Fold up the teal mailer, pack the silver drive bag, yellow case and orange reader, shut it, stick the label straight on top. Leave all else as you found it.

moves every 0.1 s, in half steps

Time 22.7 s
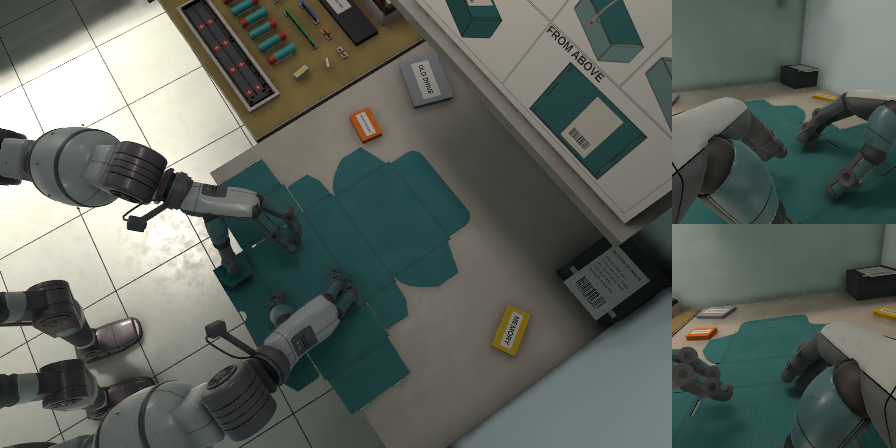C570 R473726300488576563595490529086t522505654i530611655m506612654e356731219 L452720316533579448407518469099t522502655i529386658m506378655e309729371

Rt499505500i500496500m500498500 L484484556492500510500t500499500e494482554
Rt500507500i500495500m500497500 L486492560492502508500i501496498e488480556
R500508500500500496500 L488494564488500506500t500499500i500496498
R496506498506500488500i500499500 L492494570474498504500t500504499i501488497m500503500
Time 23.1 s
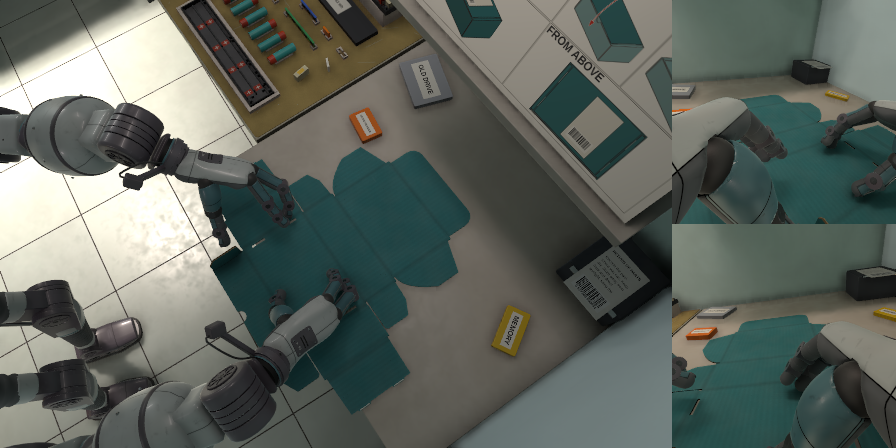C570 R473726299488576563595490530081t523508654i530607655m506611654e356731219 L449718327528577443406512469098t521501655i529387658m506379655e306725382

R494504496512500482500t498502500i500502500m499499500e466504468 L494494578462496504500t500501499i500491497m500506500
R492502496514502478500t496496499i500504500m500501500e464502450 L494492584460496502500t500497499i500496497m500509500
R494502498516500476500t495494499i500505500m500502500e460504464 L496492584462496502500t500492499i500501498m500510500
R492502498516500476500t494493499m500502500 L498498578464494502500t500492499m500505500
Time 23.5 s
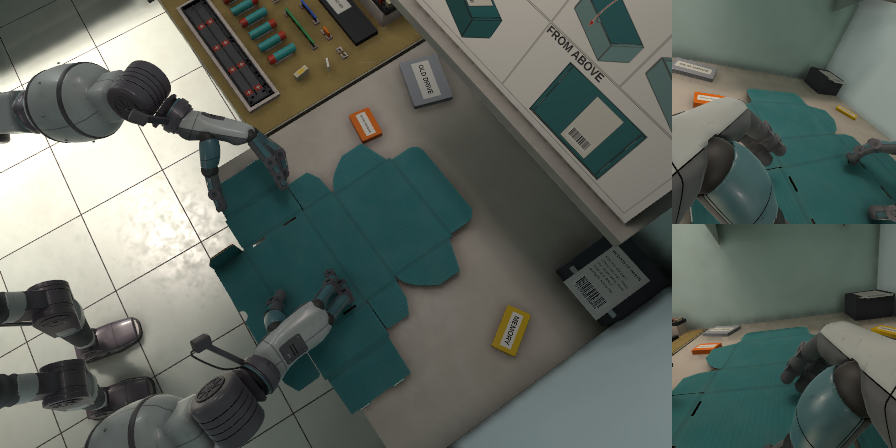C570 R472725299498572569593475528079t525510653i530609655m506610654e349732212 L447715343528560426406501465095t522500654i529383657m506386655e298722390

R492504498516500476500t493492499 L504506568466494502500t500498500i500504499m500504500
R492504496516500476500 L510520548480498502500t500498500i500507500
R492506496514500478500t493492499 L518530530i500499500m500501500
R496508498510502486500 L524538514t500494500i500499500m500501500
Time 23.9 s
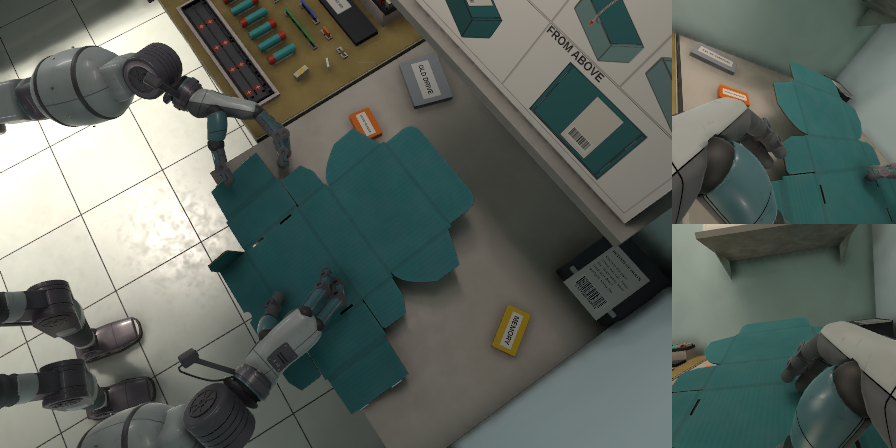C570 R471724298510562578586456524084t524506653i530611655m506611654e342733209 L449718356529545416407492464084t522494654i529388655m506391655e297721393

Rt492493499 L526538500500498500500t500500499i500501500
R502510502500500498500t492493499 L528526480t500499500i500502500
Rt492493499 L528508464502500500500i500503500
Rt491493499 L516486462508502496500i500502500
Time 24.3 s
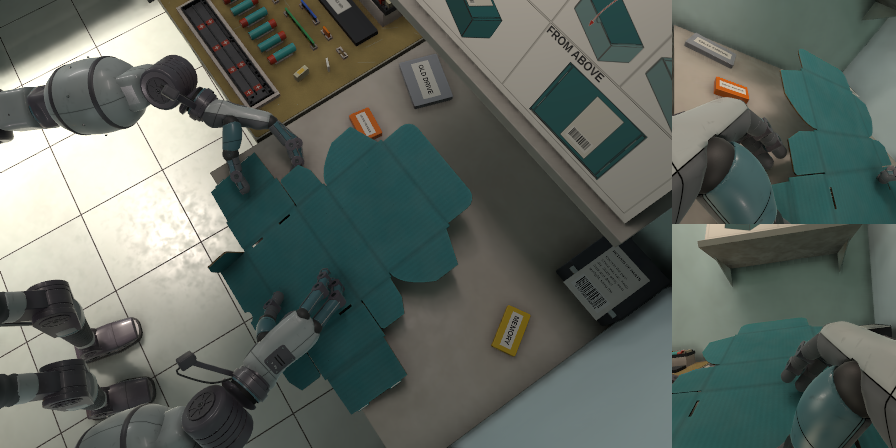C570 R471723298511561579586454523086t524505653i530611655m506611654e341733209 L455723353530545416407493463082t522493653i529388655m506392655e301722389

L502466468516504494500
R500510502t490494499 L492452470528506494500i500503500
Rt490494499 L490446468540508494500t500498500i501500500m500501500
Rm500501501 L498452460540508492500t500494500i501502500m500502500
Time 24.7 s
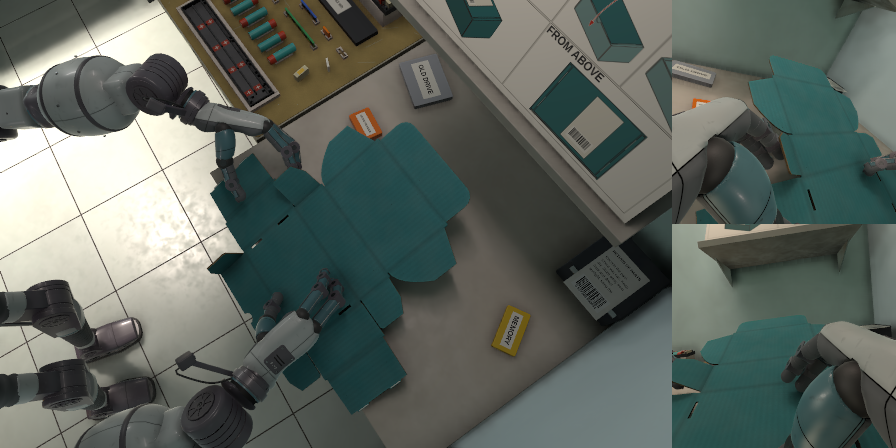C570 R471723298512560579586454523087t522504653i530611655m506610654e340733209 L453714346529560425406504467080t522492654i529390655m506392655e304721391

Rt491495499 L510464452532508490500t500492500i501503500m500503499
Rm499502501 L524482448520506492500t500493500i500504500
L538498452512502494500t500505500i500501500m500498500
Rt491496498m499502500 L544516460
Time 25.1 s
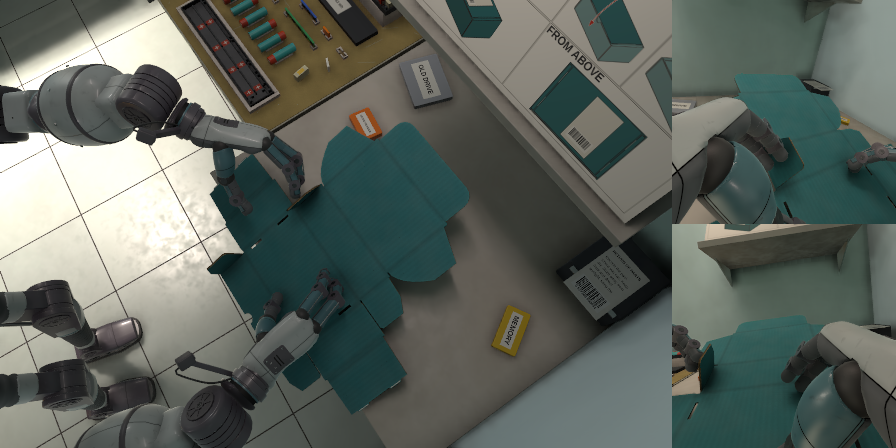C570 R471723298511560579586454523087t522504654i530611655m506611655e340733209 L458709336531571436405515471071t522486654i529394655m506394654e313721388

L544526468504500500500i501498499
L538530476504500500500
L530530480504500500500
Rt490497499m500499500 L518520490
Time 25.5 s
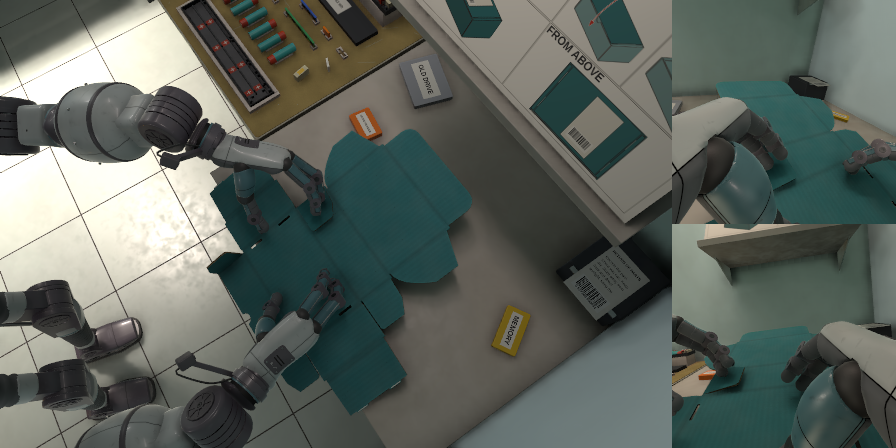C570 R471723298511561579586455523088t522503653i530611655m505612655e341733209 L465715330531572438405516472079t521492654i530392654m506393654e319722382

L502504502500500500500
Rt489497499 L474482524496500500500m499498500
L452468544492500502500i500500501
Rt489498499 L450480558484498506500
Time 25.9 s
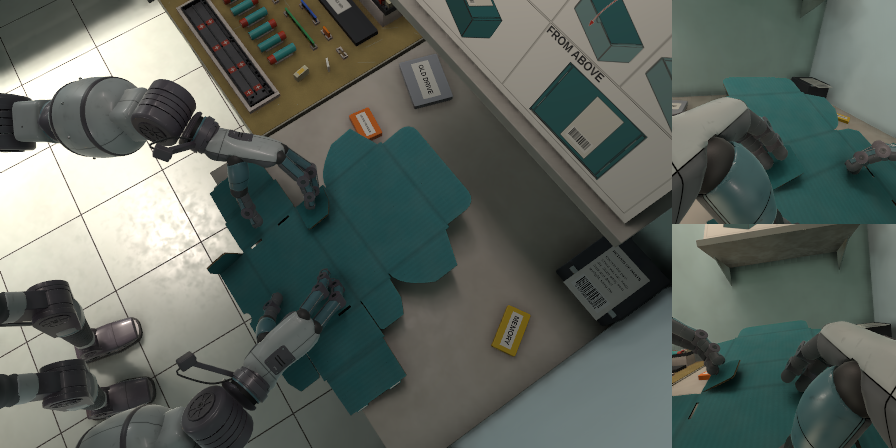C570 R471723298511561579586455523088t522503653i530611655m505612655e341733209 L461712335531571437405515471081t522492654i530391654m506391654e315721386

Rt489498499m501500500 L466506562474496512500
L498534554456492522500m500501500
Rt490498499 L526548540442488528500
L540552516444484524500
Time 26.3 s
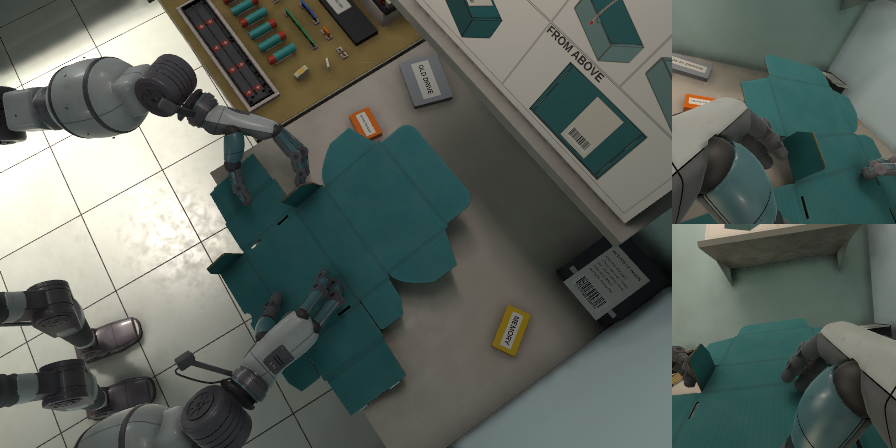C570 R471723298511561579586454523088t521504653i530611655m506612655e340733209 L458716345526552419407492465081t522493654i530392655m505391654e310721388

Rt490499499 L542544496456480514500
L540532468476474500500
L536518450496472486500
Rt490500498m499500499 L528512450508478478500
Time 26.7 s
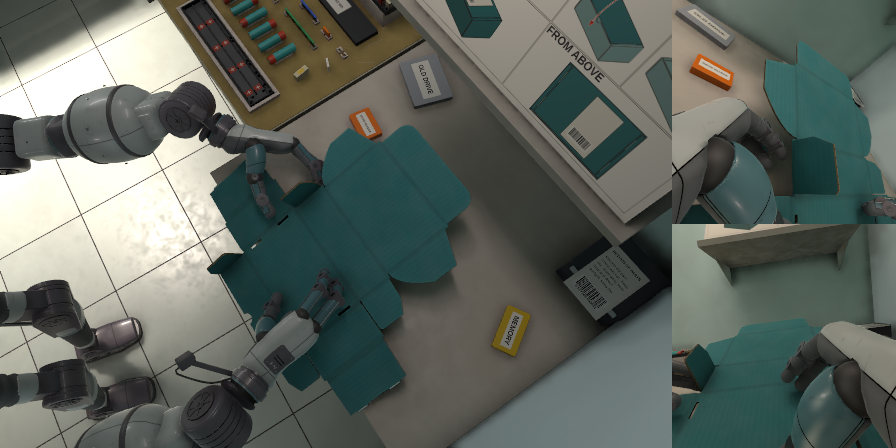C570 R471723298511561579586454523087t521504653i530611655m507612655e341733209 L467722340539535415414482453080t522493654i530392655m505392654e311728373

L522512464514486474500
R506512504496500504500 L516512484518494476500
R508512506490500510500t490500499m499499500 L510512498520498478500
R510514508486498516500 L506514504520498480500
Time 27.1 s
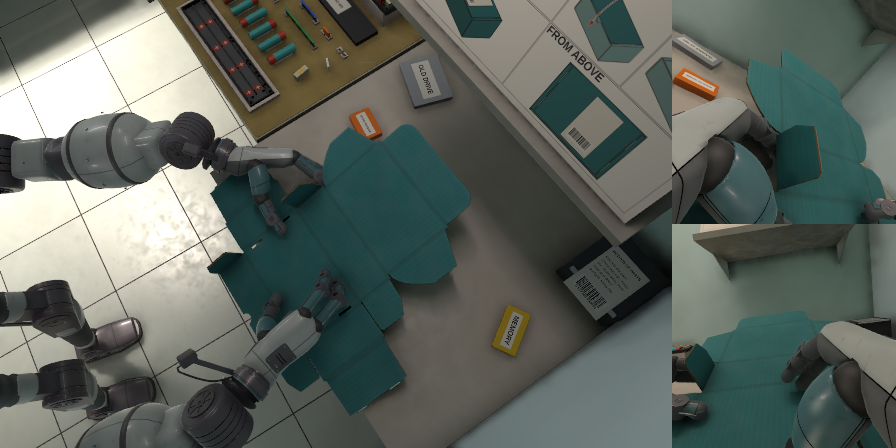C570 R471724298508563577588459524088t521504652i530611655m506612654e342733210 L471724336550537422415503447081t524494654i530392655m505392654e309730367

R512516508484498520500 L504516500518500482500t498495500i500501500m501502500
R512516508482498522500t491500500m499498501 L502516496518500480500t495491500i500504500m501503500
R512518508480500524500t492500500 L500516496518498478500t493491500
R512518506480500524500 L500516494518498480500t492491500
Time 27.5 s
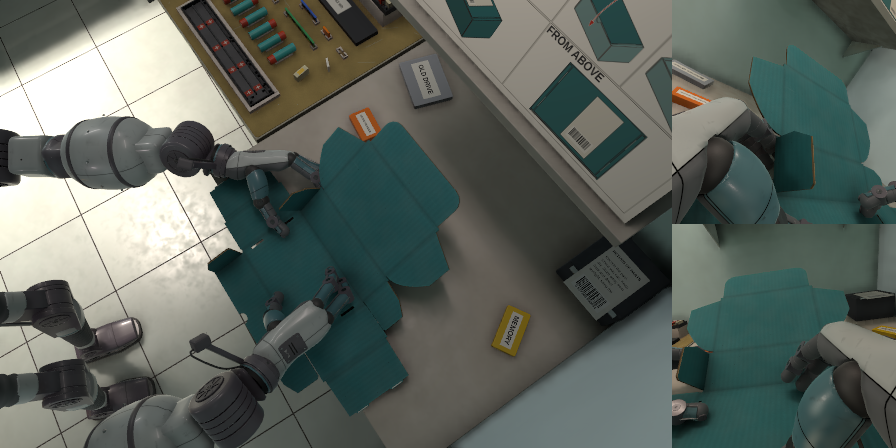C570 R472725299498571570593475528087t520504653i530611655m505612654e352731211 L471726336555538426417518448078t531492654i529394655m506394654e306729370

R510520504484498520500t493500499 L502514494514500484500t491494500
R506516502490498512500t494500499 L504510496510500490500t490497500m500502500
Rm500498501 Lt490499500i502499500m500501500
L502504498t489501500i502498500
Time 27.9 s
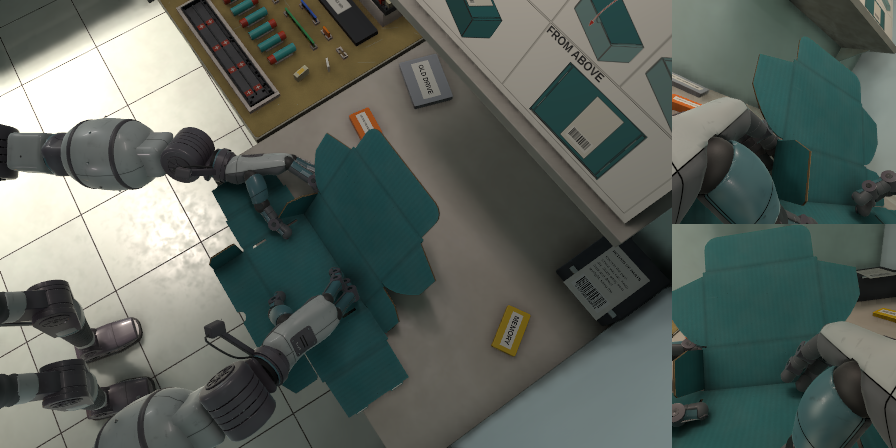C570 R473726300489576564595490529086t520505653i530611655m505612654e358729212 L471727336558538428418528449071t532488654i528397655m506396654e305729373

R500512500t494499500
Rt495499499 Lt489502500i501498500
L504506498m500499500
Rm500498500 L504508498i501498500
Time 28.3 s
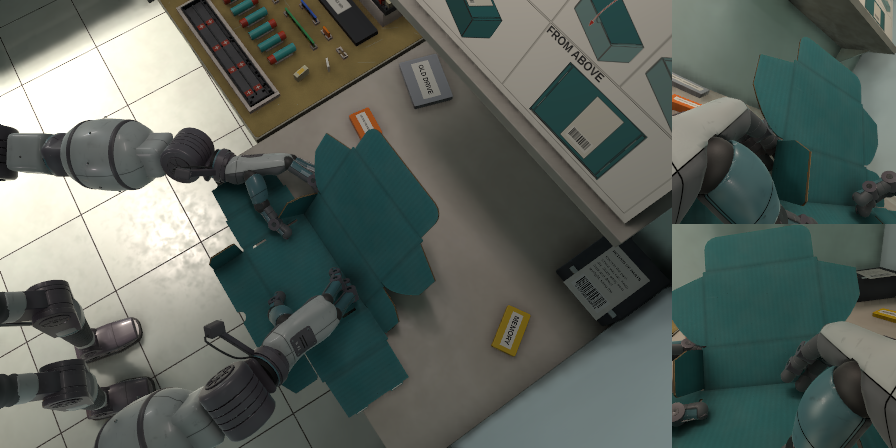C570 R473726299489577563595489529086t520505653i530611655m506612655e358729212 L470728336558538428419528449072t532488654i528396655m506395654e305729373

R500508500t496499500 L502508498t489503499
R500492500t496498500 L502508498
R510472496496500500500t496496500i500501500m500500499
R532454478484502500500t501494500i500505500m500505500 L502506498506500496500
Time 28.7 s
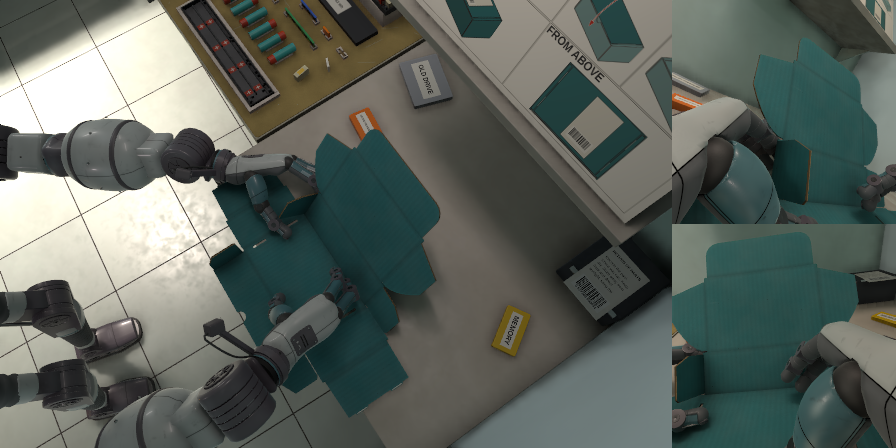C570 R475722298489578561595491529088t516503653i530612655m506610654e360729211 L471728336558538428419528449073t533488653i528395655m506395654e305729373

R552446462472504502500t504494500i500507500m500508500e584464490
R566442452464506504500t505496500
R572442450460506506500
R574444450456508506500
